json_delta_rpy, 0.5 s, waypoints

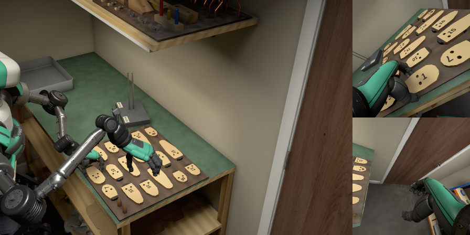R 523 -362 348, 1 0 -100, 98 -21 1, 61, tips 15 9 124, 21 85 126, 4 85 125, -12 86 122, -28 88 109. L 375 36 24, 2 0 -100, -94 -35 -2, 52, tips 15 -11 125, 24 -79 126, 6 -77 126, -10 -40 66, -21 -39 60. Base. Camera 329 -1376 1248, 24 80 -56, 96 -27 3

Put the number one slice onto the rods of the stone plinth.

{"right": {"position": {"x": 0.1, "y": -0.1, "z": -0.1}, "rotation": {"roll": 0.0, "pitch": -0.1, "yaw": 0.0}, "grip": 0.65, "thumb": {"thumb_x": -0.4, "thumb_y": -0.7, "thumb_z": -0.2}, "index": {"index_x": 0.0, "index_y": 0.2, "index_z": 0.0}, "middle": {"middle_x": 0.0, "middle_y": 0.2, "middle_z": 0.0}, "ring": {"ring_x": 0.0, "ring_y": -0.2, "ring_z": 0.0}, "little": {"little_x": 0.0, "little_y": 0.3, "little_z": 0.3}}, "left": {"position": {"x": 0.1, "y": 0.5, "z": 2.4}, "grip": 0.36, "thumb": {"thumb_x": 0.5, "thumb_y": -13.9, "thumb_z": -1.5}, "index": {"index_x": -0.5, "index_y": 7.8, "index_z": -0.9}, "middle": {"middle_x": 0.0, "middle_y": 6.8, "middle_z": -1.2}, "ring": {"ring_x": 0.0, "ring_y": 0.0, "ring_z": -2.5}, "little": {"little_x": 0.0, "little_y": 0.0, "little_z": -2.0}}, "base": {"forward": -0.1, "left": 0.0, "turn_left": 0.0}}
